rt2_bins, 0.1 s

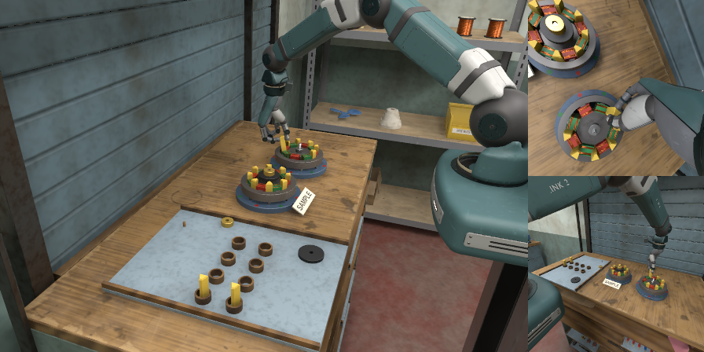R 552 -299 95, -57 -21 -80, 75 28 -60, 0, tips 16 42 123, 18 65 109, 7 44 74. Base. Camera 270 846 571, 25 -85 -46, -95 -30 3

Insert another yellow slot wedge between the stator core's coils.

0 127 128 124 128 128 128 254 128 128 128 128 128 128 128 128 128 128 128 128
